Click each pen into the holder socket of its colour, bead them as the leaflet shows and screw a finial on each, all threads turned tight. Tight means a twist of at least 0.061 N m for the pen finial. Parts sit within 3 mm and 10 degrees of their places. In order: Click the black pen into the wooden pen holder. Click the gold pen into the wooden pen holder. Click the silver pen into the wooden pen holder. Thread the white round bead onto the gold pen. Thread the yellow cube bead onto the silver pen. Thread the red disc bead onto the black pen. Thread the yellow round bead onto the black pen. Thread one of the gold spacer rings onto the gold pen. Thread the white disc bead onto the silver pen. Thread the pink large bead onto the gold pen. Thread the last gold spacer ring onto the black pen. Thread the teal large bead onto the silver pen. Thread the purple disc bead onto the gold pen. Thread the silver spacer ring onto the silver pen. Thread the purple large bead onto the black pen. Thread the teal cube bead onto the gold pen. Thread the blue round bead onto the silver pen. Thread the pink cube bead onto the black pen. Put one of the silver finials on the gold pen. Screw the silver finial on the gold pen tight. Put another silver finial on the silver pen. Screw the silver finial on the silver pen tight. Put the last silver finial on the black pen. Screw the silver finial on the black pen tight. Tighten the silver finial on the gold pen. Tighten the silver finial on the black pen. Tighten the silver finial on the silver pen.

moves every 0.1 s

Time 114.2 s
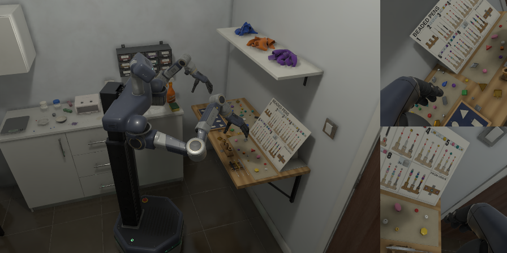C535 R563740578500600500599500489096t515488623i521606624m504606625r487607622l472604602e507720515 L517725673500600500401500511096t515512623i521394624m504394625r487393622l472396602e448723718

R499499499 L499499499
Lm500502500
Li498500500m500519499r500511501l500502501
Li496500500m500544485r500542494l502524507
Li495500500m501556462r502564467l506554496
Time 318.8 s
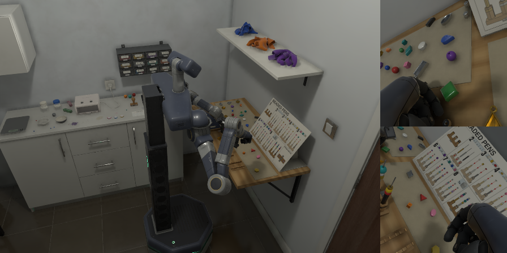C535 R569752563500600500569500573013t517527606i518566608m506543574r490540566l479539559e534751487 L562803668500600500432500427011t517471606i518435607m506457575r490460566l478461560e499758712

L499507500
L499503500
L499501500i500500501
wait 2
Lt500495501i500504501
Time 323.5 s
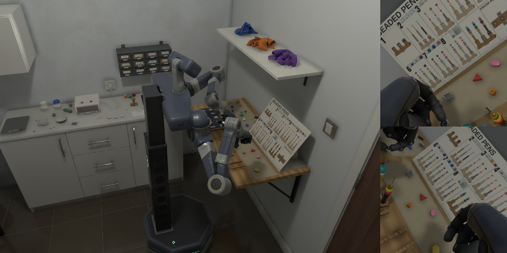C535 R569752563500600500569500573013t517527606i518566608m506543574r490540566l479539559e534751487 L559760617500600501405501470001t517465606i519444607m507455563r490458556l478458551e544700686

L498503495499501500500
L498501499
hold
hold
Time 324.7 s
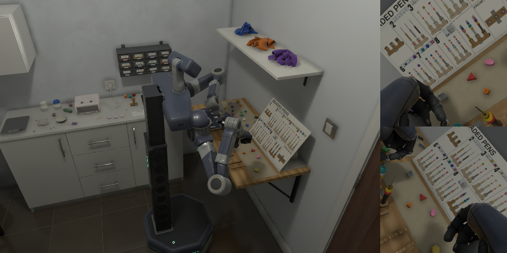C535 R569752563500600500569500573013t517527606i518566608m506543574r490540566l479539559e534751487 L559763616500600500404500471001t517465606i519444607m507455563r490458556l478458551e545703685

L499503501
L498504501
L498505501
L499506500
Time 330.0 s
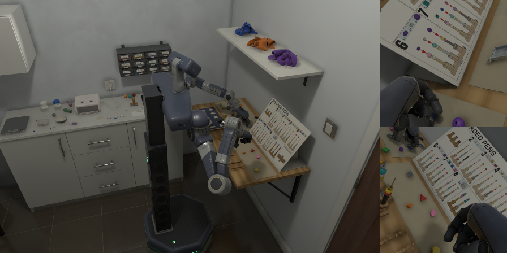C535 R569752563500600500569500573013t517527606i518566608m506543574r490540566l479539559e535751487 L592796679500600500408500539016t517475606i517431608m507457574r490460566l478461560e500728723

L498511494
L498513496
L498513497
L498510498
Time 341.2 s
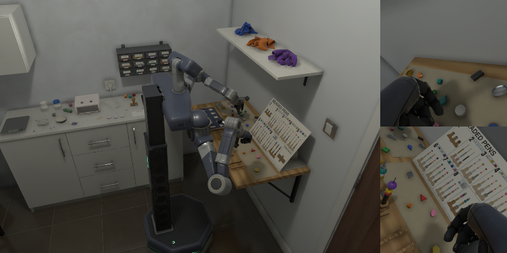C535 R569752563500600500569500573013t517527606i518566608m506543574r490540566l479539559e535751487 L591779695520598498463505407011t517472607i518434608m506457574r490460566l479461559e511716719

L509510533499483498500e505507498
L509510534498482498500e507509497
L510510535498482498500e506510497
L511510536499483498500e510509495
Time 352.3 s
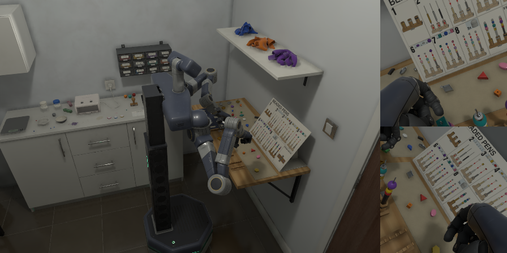C535 R569752563500600500569500573013t517527606i518566608m506543574r490540566l479539559e534751487 L556768627510597478409500458011t518471606i517434608m507456574r490459564l479461559e533711704

L499488501r500500502
L500486509501501500500e487490511
L504490522502504500500r500501501e468492528
L507498534502506500500e450502540
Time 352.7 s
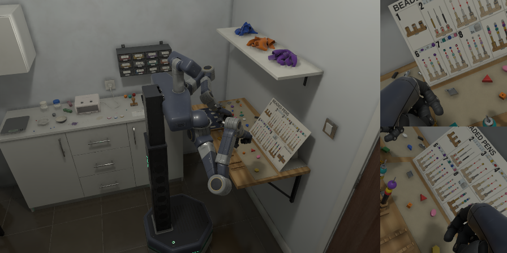C535 R569752563500600500569500573013t517527606i518566608m506543574r490540566l479539559e535751487 L557763631509597479408501461012t518472606i517433608m507456574r490459565l478461560e526708709

L509506544502508500500e435509541
L510511548502509500500e429510534
L511511548502510500500e430508525
L511511548503511499500e437506514
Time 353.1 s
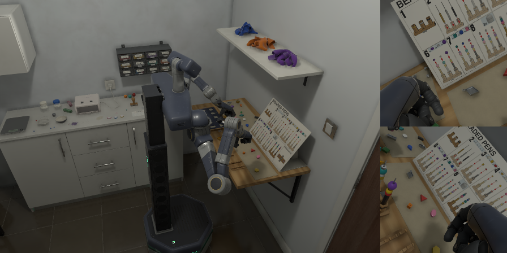C535 R569752564500600500569500573013t517527606i518566608m506543574r490540566l479539559e534751487 L562767651506598481404501474012t518472606i517433608m507456574r490460566l478461560e497712724

L511512548504511499500e447503507
L511512548504511500500
L511511548504511500500
L511511548504512499500
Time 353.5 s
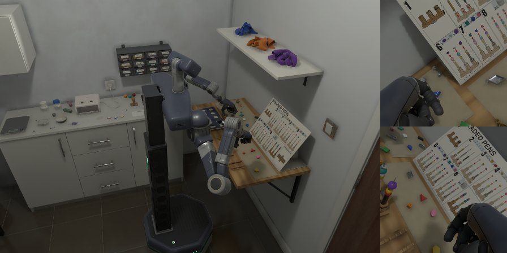C535 R569752563500600500569500573013t517527606i518566608m506543574r490540566l479539559e534751487 L567773673503599486401502490012t518472606i517433608m507456574r490460566l478461560e477712726

L511512547504512499500
L511512547504512500500
L511511547504512500500
L510511547504512500500
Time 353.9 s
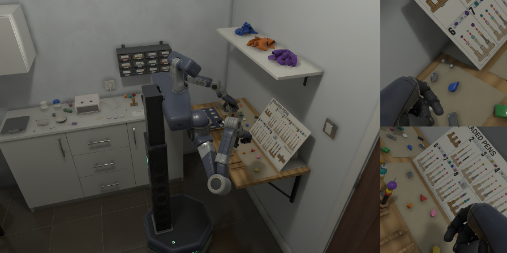C535 R569752563500600500569500573013t517527606i518566608m506543574r490540566l479539559e534751487 L572778694501600491400502508012t518472606i517433608m507456574r490460566l478461560e472716726

L510512547504512500500e504520501
L511512547504512500500e510522500
L511511547504511500500e515521500
L511511547504511499500e518519499
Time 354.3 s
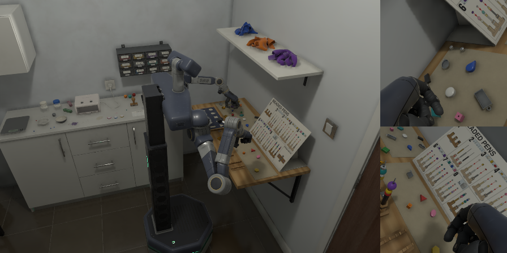C535 R569752563500600500569500573013t517527606i518566608m506543574r490540566l479539559e535751487 L577783716500600495403501525012t518472606i517433608m507456574r490460566l478461560e475725726

L511512547503510499500e521518498
L510513543503508500500e526512498
L509516537503507500500
L506517526503505500500
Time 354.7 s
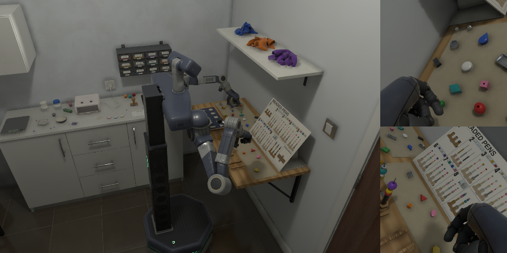C535 R569752564500600500569500573013t517527606i518566608m506543574r490540566l479539559e535751487 L582790735500600499407500538012t518472606i517433608m507456574r490460566l478461560e486732725

L502517512502502500500
L499512503
L498505501
hold
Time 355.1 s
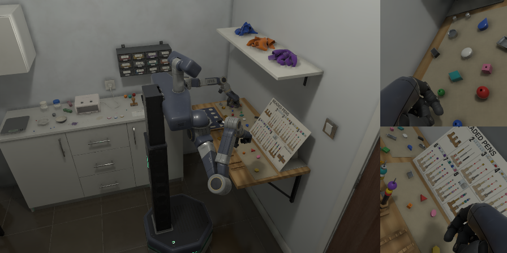C535 R569752563500600500569500573013t517527606i518566608m506543574r490540566l479539559e535751487 L582795738500600500408500540012t518472606i517433608m507456574r490460566l478461560e488735724

hold
L500499499
hold
hold
L500499499
hold
hold
L499499499
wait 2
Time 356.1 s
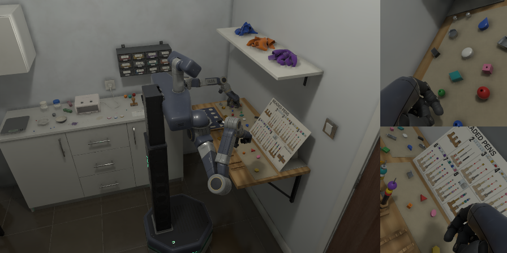C535 R569752563500600500569500573013t517527606i518566608m506543574r490540566l479539559e535751487 L583795738500600500408500539012t518472606i517433608m507456574r490460566l478461560e489735724

L499501498
L499504497
L498508497
L498511497
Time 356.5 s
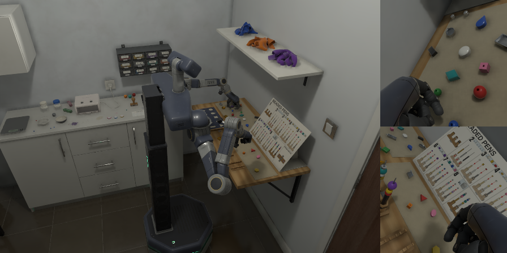C535 R569752563500600500569500573013t517527606i518566608m506543574r490540566l479539559e535751487 L582798737500600500408500540012t518472606i517433608m507456574r490460566l478461560e488737724

L498512497
L498512498e501506498
L499510499e503503499
L499506499e502502499
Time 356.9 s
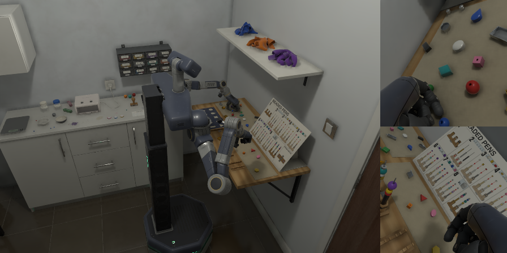C535 R569752563500600500569500573013t517527606i518566608m506543574r490540566l479539559e534751487 L582803737500600500408500540012t518472606i517433608m507456574r490460566l478461560e488739723

L499503499e501502499
Le501500500
hold
hold
hold
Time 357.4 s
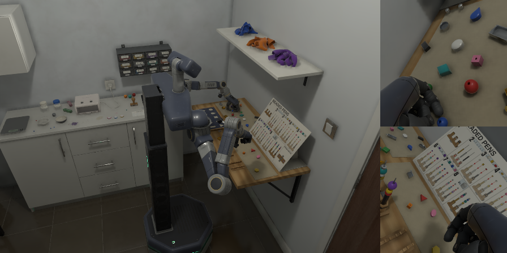C535 R569752563500600500569500573013t517527606i518566608m506543574r490540566l479539559e535751487 L582804737500600500408500540012t518472606i517434608m507456574r490460566l478461560e488739723

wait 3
L499500500
Li500500499
hold
hold
Lt500495500i500504501
L500499499
Li501504501
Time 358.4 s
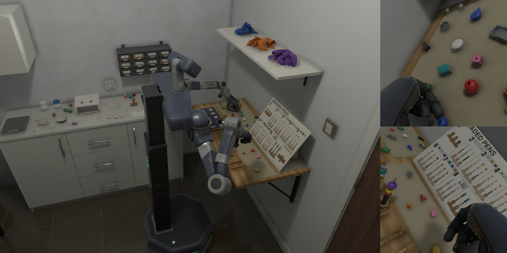C535 R569752563500600500569500573013t517527606i518566608m506543574r490540566l479539559e535751487 L582804737500600500408500540007t518468606i518437608m507456574r490460566l478461560e489739723

Li501505500
Lt500499500i501505500
Lt500499500i500505500
Lt500501499i500501499
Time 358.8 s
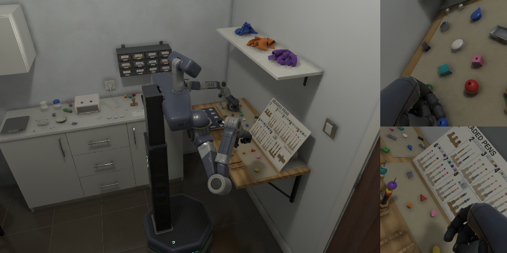C535 R569752563500600500569500573013t517527606i518566608m506543574r490540566l479539559e535751487 L582804736500600500408500539004t517468607i518441608m507456574r490460566l478461560e489739723

Lt500500499i500501499m500500498r500499498l501499498
Lm500500497r500500497
Lt500497499i500502500m500500497l501500497
Lm500500497r500500497l500500498
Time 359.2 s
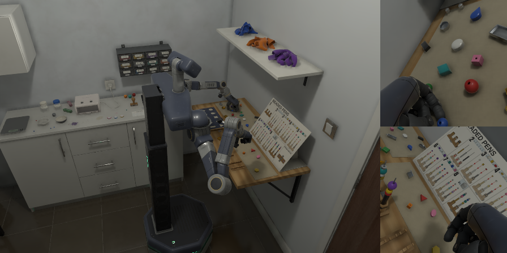C535 R569752563500600500569500573013t517527606i518566608m506543574r490540566l479539559e535751487 L582804737500600500408500540004t517467606i518441607m507456571r490460563l479461557e489739723

Ll500500498
L499498500i500502499m500500498r500499498
L499491500
L499482497
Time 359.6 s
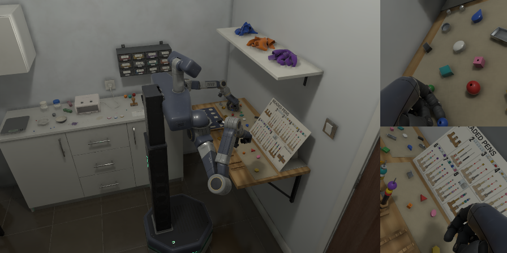C535 R569752564500600500569500573013t517527606i518566608m506543574r490540566l479539559e535751487 L582801737500600500408500539003t517467606i518441608m507456569r490459561l479460555e488739723

L497476486
L494475472e484486504
L491478460e482486504
L490482452e481486503
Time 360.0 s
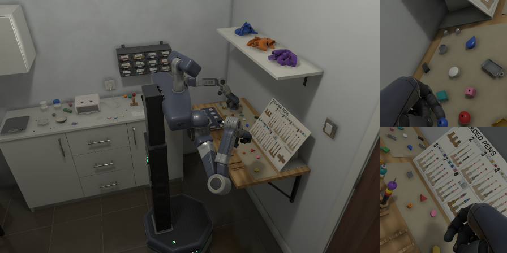C535 R569752563500600500569500572013t517527606i518566608m506543574r490540566l479539559e534751487 L580792723500600501408500539003t517467606i518441608m507456568r490459561l479460555e482733725

L489484448e486484503
L490484448499501500500e491484502
L490484449e493483502
L489484449e497479502
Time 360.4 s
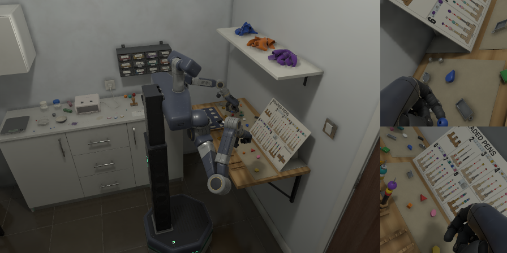C535 R569752563500600500569500573013t517527606i518566608m506543574r490540566l479539559e534751487 L575785700500600500408500540003t517467606i518441608m507456568r490459561l479460555e477725726

L489484449
L490484449
L490484448
L489484448e516478499
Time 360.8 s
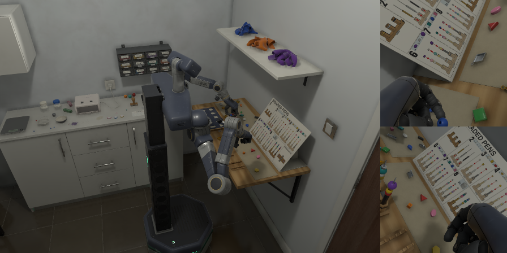C535 R569752563500600500569500573013t517527606i518566608m506543574r490540566l479539559e534751487 L571778678500600500408500540003t517467606i518441608m507456568r490459561l479460555e479717726

L489484449e520477498
L489484449
L490484449
L490484449
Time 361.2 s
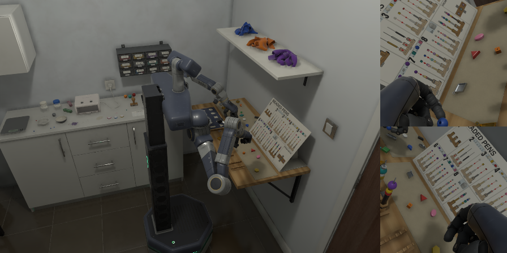C535 R569752563500600500569500573013t517527606i518566608m506543574r490540566l479539559e534751487 L567771655500600500408500540003t517467606i518441608m507456568r490459561l479460555e490708725

L489484449e539496491
L489484449e544502488
L490484449
L490484449
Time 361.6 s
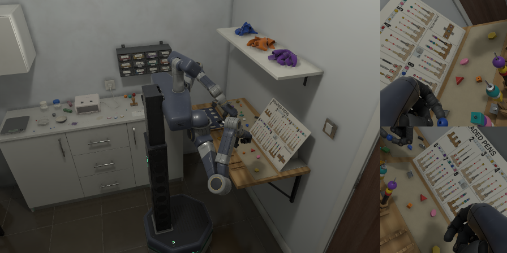C535 R569752563500600500569500573013t517527606i518566608m506543574r490540566l479539559e535751487 L563764633500600500408500540003t517467606i518441608m507456568r490459561l479460555e509707719

L490485452
L490487458e541486468
L493493470e529490474
L495499482e517495484
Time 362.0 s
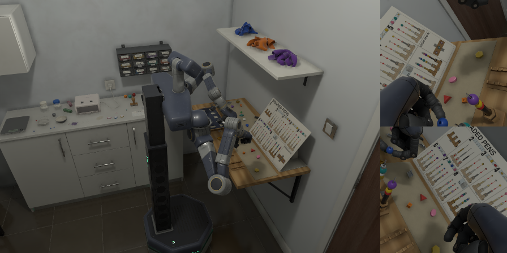C535 R569752563500600500569500573013t517527606i518566608m506543574r490540566l479539559e535751487 L560760616500600500408500540003t517467606i518441608m507456568r490459561l479460555e527701707

L497501492
hold
hold
hold
